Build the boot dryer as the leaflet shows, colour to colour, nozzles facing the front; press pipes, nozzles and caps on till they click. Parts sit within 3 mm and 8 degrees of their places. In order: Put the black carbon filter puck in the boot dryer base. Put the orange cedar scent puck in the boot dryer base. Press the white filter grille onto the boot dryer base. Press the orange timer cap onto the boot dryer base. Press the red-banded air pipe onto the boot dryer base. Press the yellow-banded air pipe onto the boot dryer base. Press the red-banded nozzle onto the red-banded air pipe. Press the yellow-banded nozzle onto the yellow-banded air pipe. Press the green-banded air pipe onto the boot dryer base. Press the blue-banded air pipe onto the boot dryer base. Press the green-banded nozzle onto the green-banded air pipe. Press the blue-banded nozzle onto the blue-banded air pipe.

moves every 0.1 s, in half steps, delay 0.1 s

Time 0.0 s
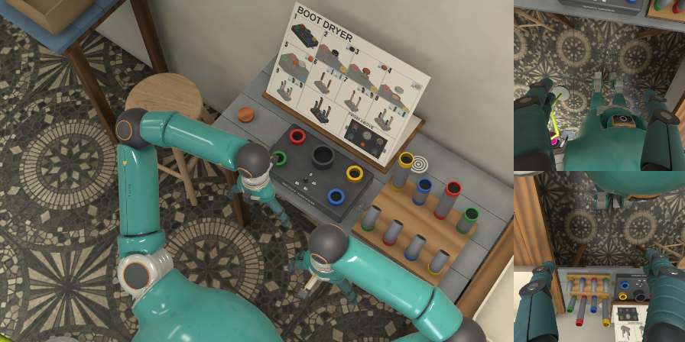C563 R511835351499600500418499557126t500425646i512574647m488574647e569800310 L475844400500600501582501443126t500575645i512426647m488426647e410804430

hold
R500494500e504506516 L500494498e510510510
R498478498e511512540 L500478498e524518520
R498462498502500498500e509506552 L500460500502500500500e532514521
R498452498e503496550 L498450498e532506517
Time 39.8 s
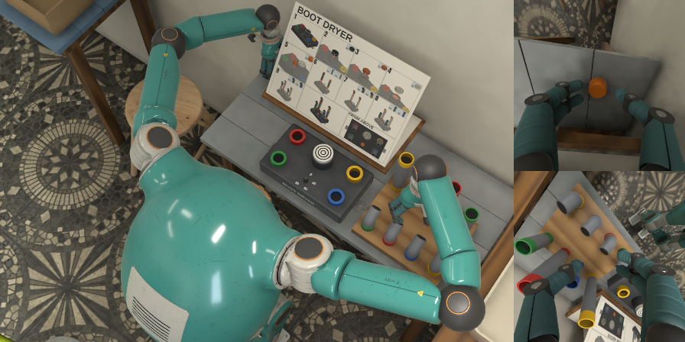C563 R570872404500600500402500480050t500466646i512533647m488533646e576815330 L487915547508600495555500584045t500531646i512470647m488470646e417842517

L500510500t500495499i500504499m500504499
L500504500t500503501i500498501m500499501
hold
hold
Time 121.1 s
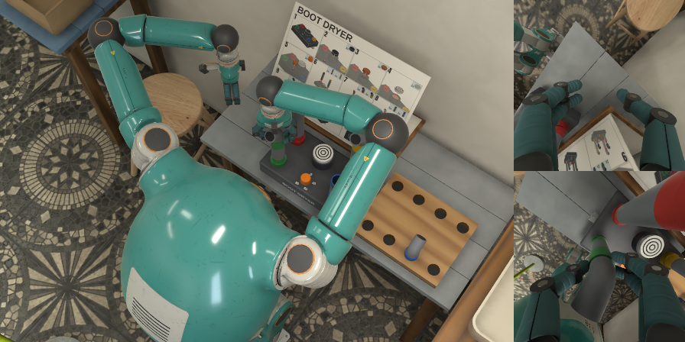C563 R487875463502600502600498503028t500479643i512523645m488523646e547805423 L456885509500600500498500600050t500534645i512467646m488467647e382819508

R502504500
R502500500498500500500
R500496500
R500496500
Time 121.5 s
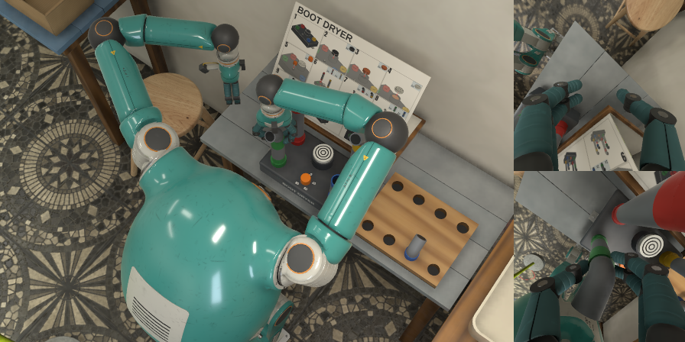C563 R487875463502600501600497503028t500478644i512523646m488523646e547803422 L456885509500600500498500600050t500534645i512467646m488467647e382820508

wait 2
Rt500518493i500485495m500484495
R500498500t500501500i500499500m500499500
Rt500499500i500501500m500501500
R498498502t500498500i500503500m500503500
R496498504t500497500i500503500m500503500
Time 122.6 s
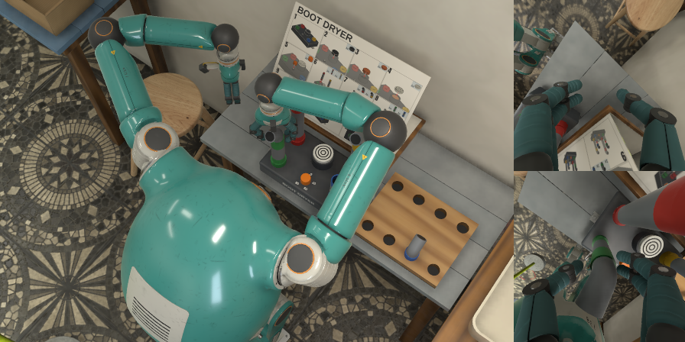C563 R486874464502600501600498503052t500466645i512534646m488536646e546803423 L456885509500600500498500600050t500534645i512467646m488467647e382819508

Rm500501500
Rm500498500
Rt500499500
R500488500t500498500i500502500m500500501
R500468500
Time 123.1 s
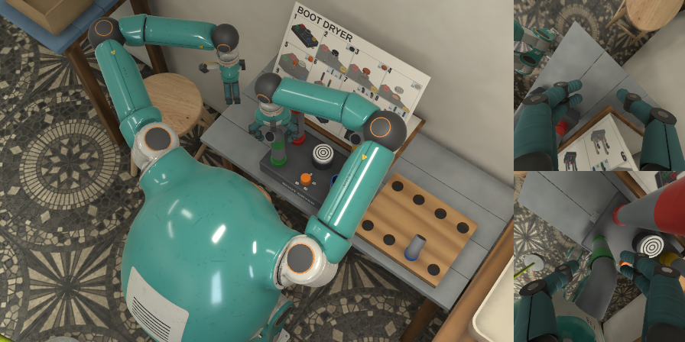C563 R486874464502600501600498503060t500461645i512537646m488538646e546803423 L456885509500600500498500600050t500534645i512467646m488467647e382819508

R500440500
R500414500500502500500
R506408492500508500500m500500499
R518422474500516500500
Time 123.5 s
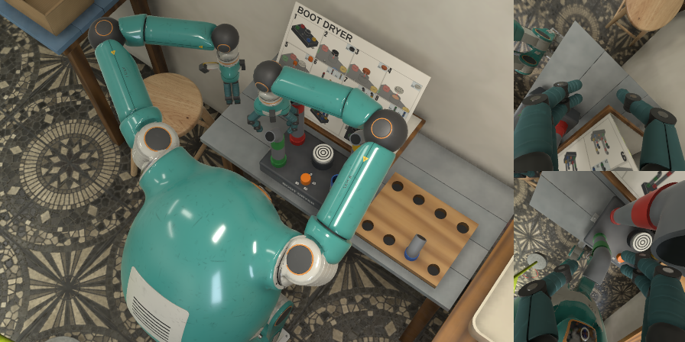C563 R486860463502600501600498502062t500460645i512539646m488539647e546798420 L456885509500600500498500600050t500534645i512467646m488467647e382819508

R535446453500522500500e531464447
R555472433500526500500e551472431
R571496421498530500500
R577514421498530502500
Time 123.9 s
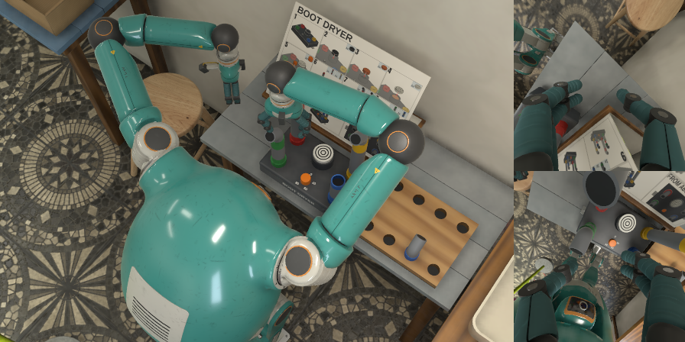C563 R495850452502600501599498485062t500460645i512539646m488539646e552790409 L456885509500600500498500600050t500534645i512467646m488467647e382819508

R581524425498530502500
R581528429498530500500
R581532431498530500500
R583536433500530500500
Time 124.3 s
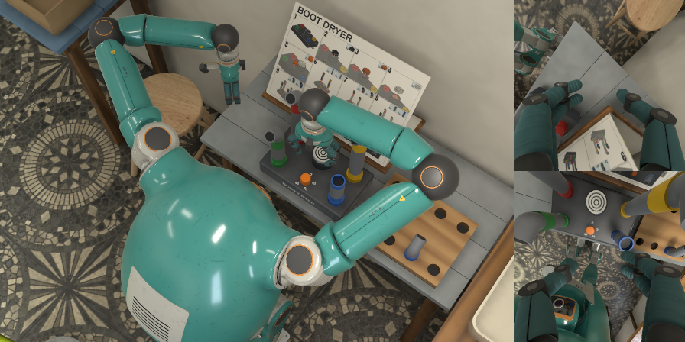C563 R512855436501600500593499463062t500460645i512539646m488539646e567793390 L456885509500600500498500600050t500534645i512467646m488467647e382819508

R585536436500528500500e540526391
R585536438498528500500
R585538438498530500500
R585542440500530500500
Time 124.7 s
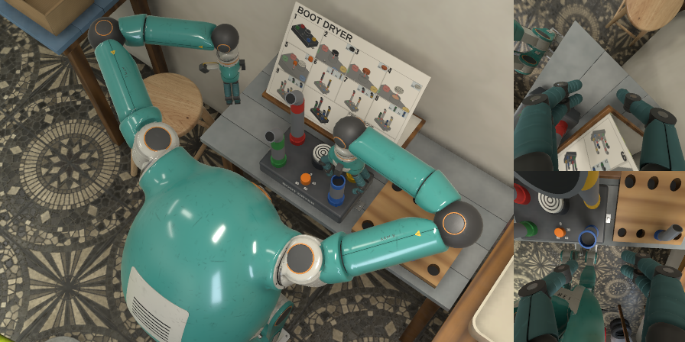C563 R531863422501600500582499443062t500460645i512539646m488539646e576799367 L456885509500600500498500600050t500534645i512467646m488467647e382819508

R585542442500530500500
R585542442500528500500
R587542442500528500500
R587542444500530500500
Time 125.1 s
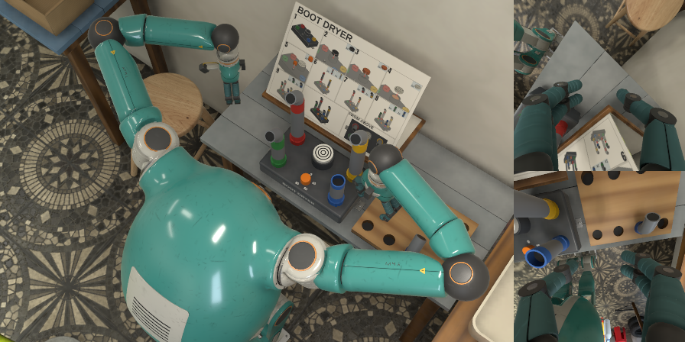C563 R549872409500600500568500427062t500460645i512539646m488539646e578808343 L456885509500600500498500600050t500534645i512467646m488467647e382819508

R585544446498530500500
R583546447498528498500
R571542453500526498500
R553536461500520500500
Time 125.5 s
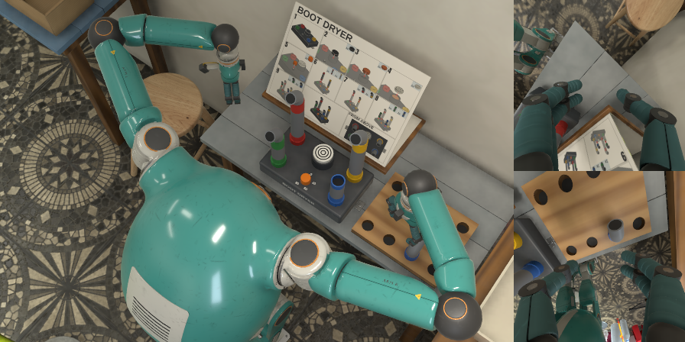C563 R568882398500600500551500414062t500460645i512539646m488539646e573814325 L456885509500600500498500600050t500534645i512467646m488467647e382819508

R534528475500514500500
R516522488
R506514498500502498500
R502510500
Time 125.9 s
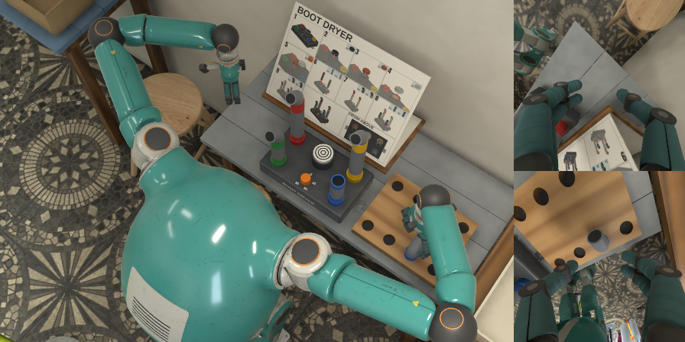C563 R574888393500600500543500410062t500460645i512539646m488539646e570815320 L456885509500600500498500600050t500534645i512467646m488467647e382819508

hold
hold
hold
R500518498
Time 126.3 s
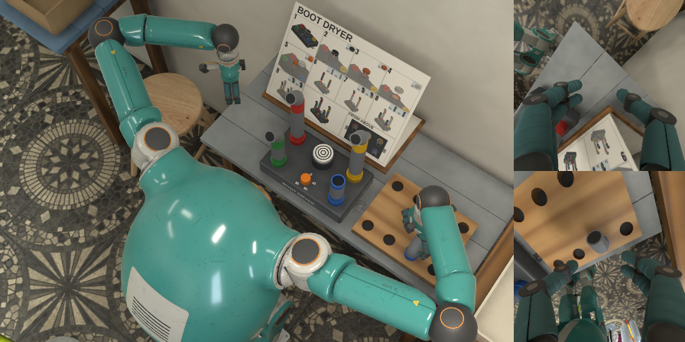C563 R574888393500600500543500410062t500460645i512539646m488539646e570815320 L456885509500600500498500600050t500534645i512467646m488467647e382819508

R502540496502502500500
R502564496
R502576500
R502574500
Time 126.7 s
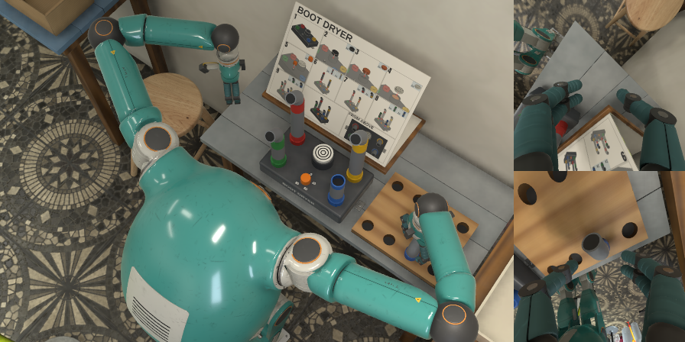C563 R574899392500600500542500409062t500460645i512539646m488539646e571816321 L456885509500600500498500600050t500534645i512467646m488467647e382819508

R502564498t500504500i500496500m500496500
R502548498t500512500i500488500m500488500
R502532498t500512500i500488500m500488500
R502516498t500512500i500488500m500488500
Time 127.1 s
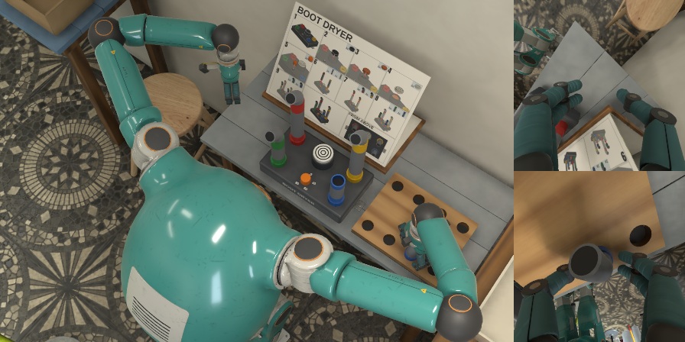C563 R575911392500600500542500409048t500467646i512532646m488532646e574818325 L456885509500600500498500600050t500534645i512467646m488467647e382819508

Rt500512500i500488500m500488500
Rt500505499i500497500m500497500
Rt500516494i500488496m500490497
Rt500529486i500477491m500480492
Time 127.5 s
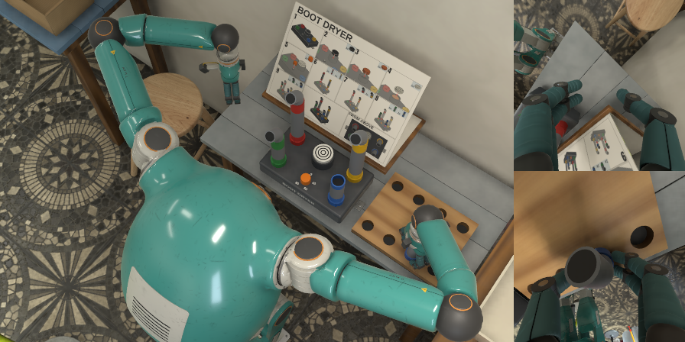C563 R575912392500600500542500409030t500477645i512525647m488523646e575819326 L456885509500600500498500600050t500534645i512467646m488467647e382819508

Ri500476491m500479492
Rt500526489i500477492m500480493
Rt500525489
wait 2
R500478502
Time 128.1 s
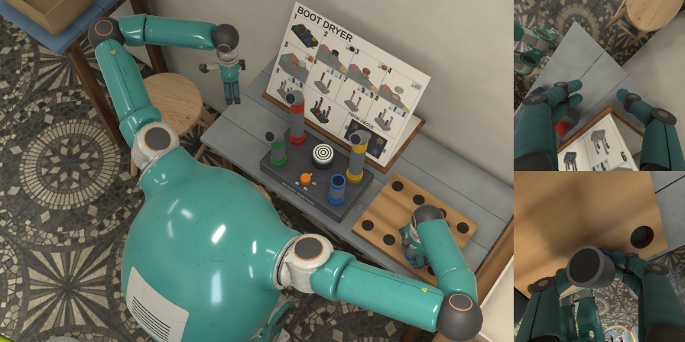C563 R575912392500600500542500409028t500478644i512524646m488522646e575819326 L456885509500600500498500600050t500534645i512467646m488467647e382819508

R500456502500494500500
R492444504500468500500
R480442508500438500500
R466446517498422500500
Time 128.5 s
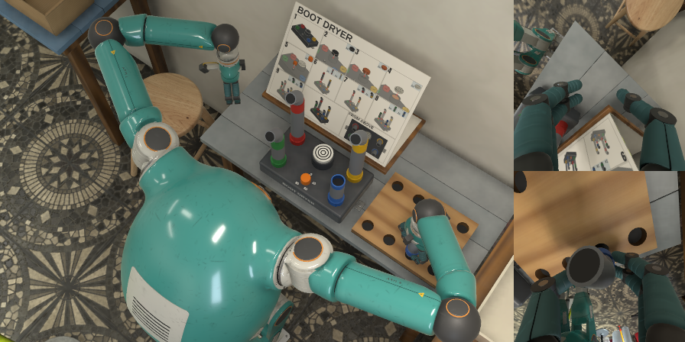C563 R573901393500600501562500421028t500478644i512524646m488522646e572817323 L456885509500600500498500600050t500534645i512467646m488467647e382819508

R456452523498420500500
R450456527498418500500
R451460529500418500500
R449462531500418500500
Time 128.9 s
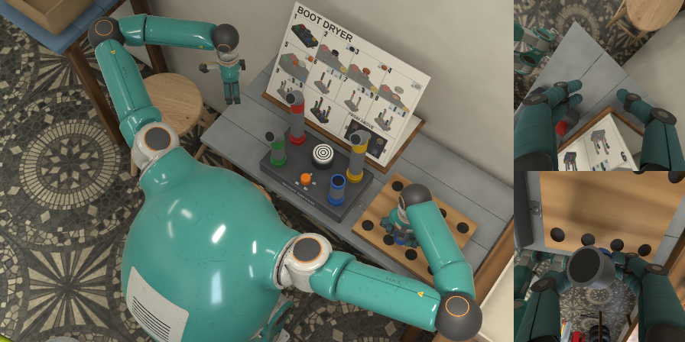C563 R564893398501600500593499464028t500478644i512524646m488522646e574816325 L456885509500600500498500600050t500534645i512467646m488467647e382819508

R449462531500420500500t500527488i500475490m500479492
R449462531500420500500t500525489i500476491m500481493e515488544
R449462531500418500500e513484550
R451462533500418500500
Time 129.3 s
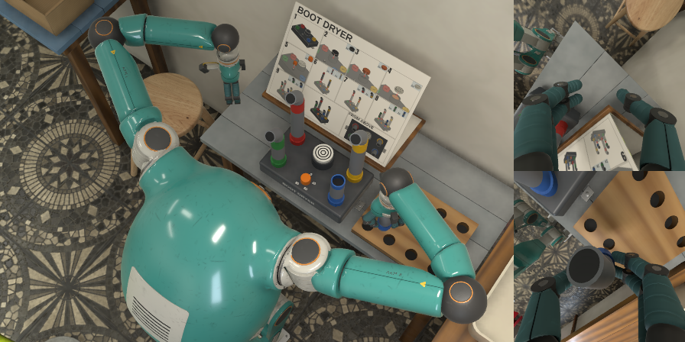C563 R553884404501600500597499523028t500478644i512524646m488522646e577814333 L456885509500600500498500600050t500534645i512467646m488467647e382819508

R451464533500418500500t500527488i500475490m500479492
R451462535500418500500t500526489i500475491m500480493
R451462537500420500500t500527488m500479492
R453464539500420500500
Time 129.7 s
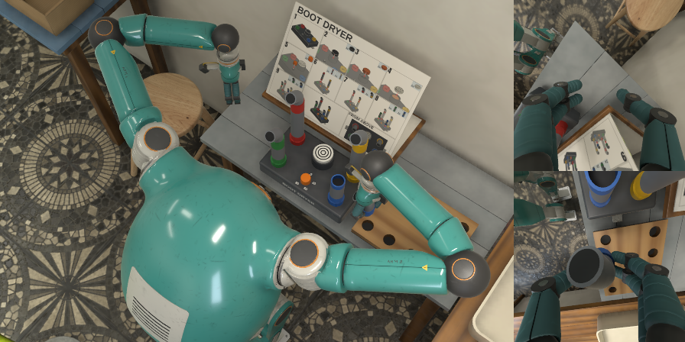C563 R542876412501600501566499575028t500478644i512524646m488522646e580811346 L456885509500600500498500600050t500534645i512467646m488467647e382819508

R453464541500418500500t500526489m500480493e501478568
R455464543500418500500t500527488
R457466545502420500500t500525489i500476491m500481493
R461470547502422500500t500528487i500474490m500478492
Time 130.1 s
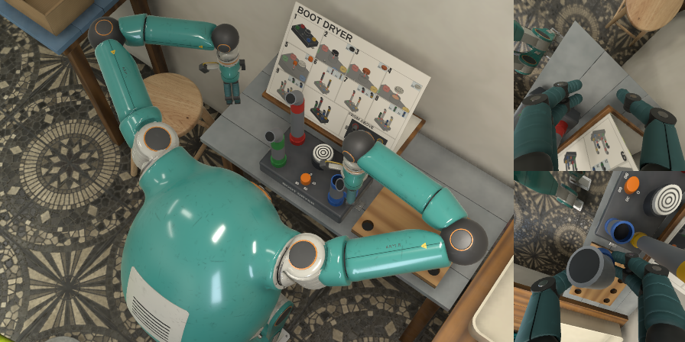C563 R532868421501600502511498599028t500478644i512524646m488522646e580807361 L456885509500600500498500600050t500534645i512467646m488467647e382819508

R469474549500426500500
R483490540500440500500t500525489i500476491m500481493
R494506528500458500500
R500514514502478500500
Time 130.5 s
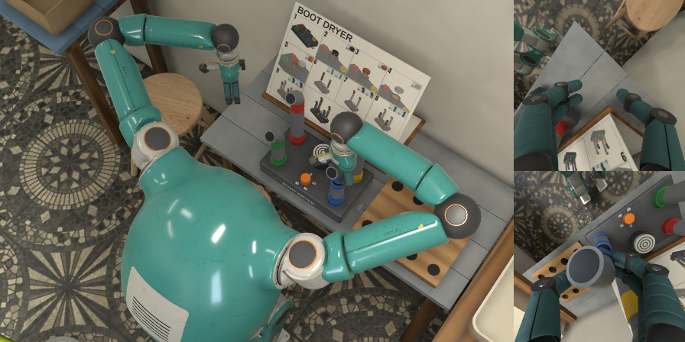C563 R527865430500600502463498593028t500478644i512524646m488522646e579807374 L456885509500600500498500600050t500534645i512467646m488467647e382819508

R500514504502492502500
R500512500
hold
R500502500
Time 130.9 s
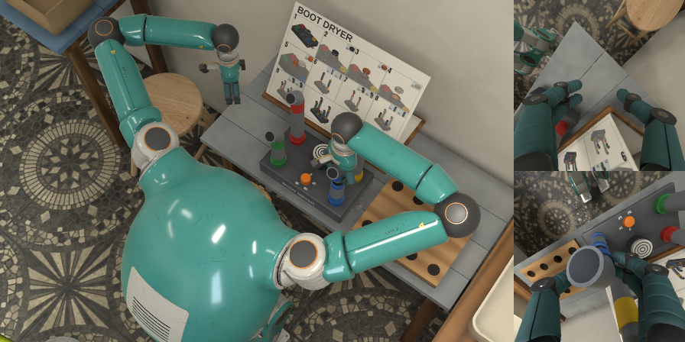C563 R527867431499600503457497590028t500478644i512524646m488522646e579809376 L456885509500600500498500600050t500534645i512467646m488467647e382819508

hold
hold
R502508500498504502500
R504516502496508504500e500502500
R504520502496506504500
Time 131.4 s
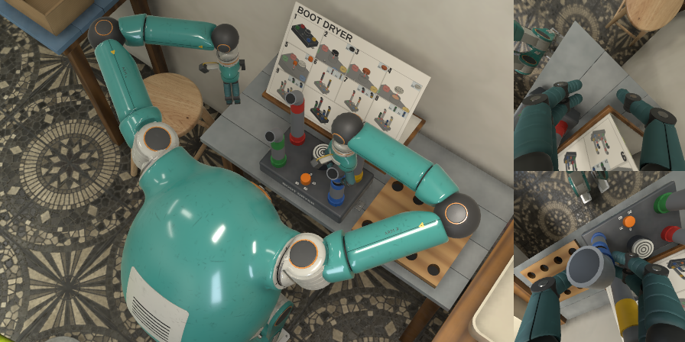C563 R527868431498600502459498591028t500478644i512524646m488522646e579810376 L456885509500600500498500600050t500534645i512467646m488467647e382819508

R502520500
R500522500
R500524500
R500524500
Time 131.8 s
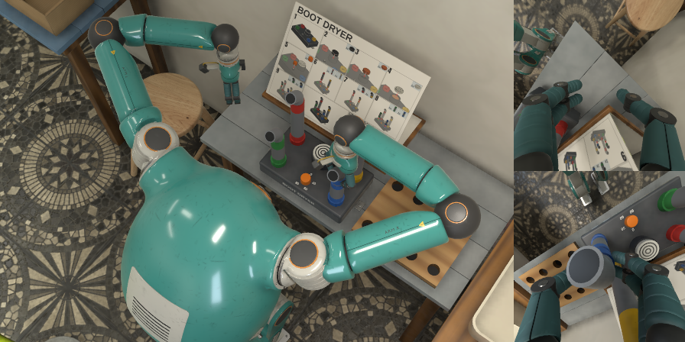C563 R527873431497600501460498592028t500478644i512524646m488522646e580811376 L456885509500600500498500600050t500534645i512467646m488467647e382819508

R500522500
R500520500
R500526500t500528487i500474489m500478492
R500530498t500533484i500473490m500476491
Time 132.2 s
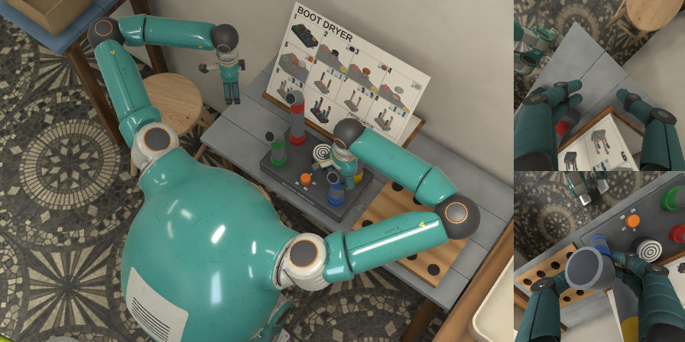C563 R527876431497600501461498592028t500478644i512524646m488521645e580813377 L455885509500600500498500600050t500534645i512467646m488467647e382819508

R500530498t500536481i500471489m500473489
R500530500
R500530500
Rt500535482
hold
R500528500
R500518500
R500508500
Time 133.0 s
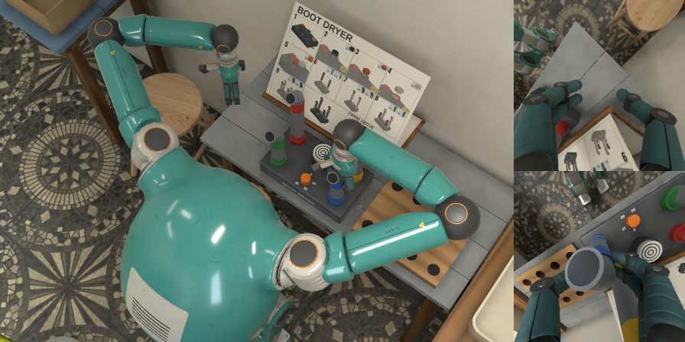C563 R527876431497600502461497592027t500478644i512524645m488521645e580813377 L455885509500600500498500600050t500534645i512467646m488467647e382819508

R500502500
R500498500
hold
Rt500533483i500472489m500475490
Rt500528488i500476492m500479493
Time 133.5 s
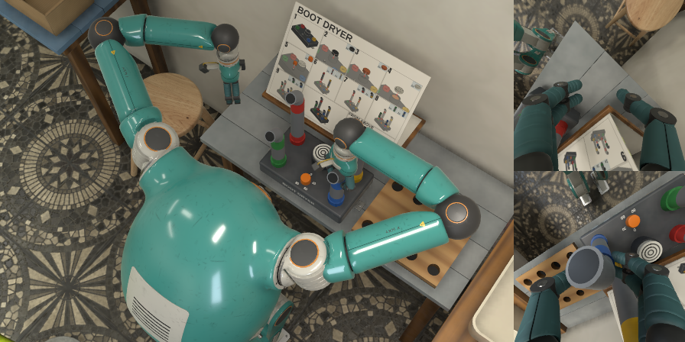C563 R527876431497600501460498592028t500478644i512524646m488521645e580813377 L456885509500600500498500600050t500534645i512467646m488467647e382819508

Rt500525489i500478493m500481493
hold
R500498500t500526489m500481493
hold
Rt500528488i500477492m500479493
Rt500531485i500474490m500477491
Rt500534482i500471488m500474489
Rt500535481i500470488m500472489
Rt500528487i500477492m500479492
Rt500510497i500492498m500493498
R500500500t500499500i500501500m500501500
Rt500498500i500502500m500502500
R502498498t500497500i500503500m500503500
Rt500497500i500504500m500504500
R504500498t500488500i500512500m500514500
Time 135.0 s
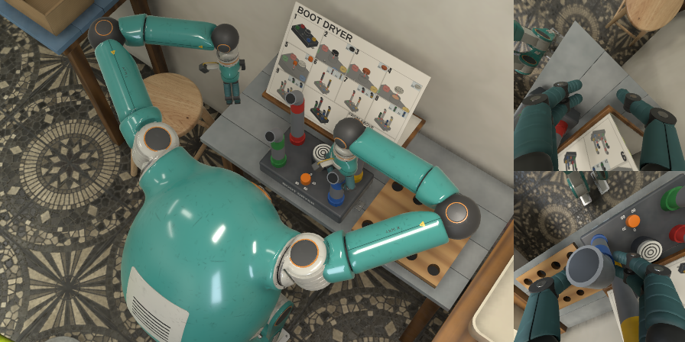C563 R527875431497600501460498592034t500475645i512527646m488525646e580813376 L456885509500600500498500600050t500534645i512467646m488467647e382819508

Rt500488500i500511500
Ri500507500m500509500
Rt500495500
Rt500498501
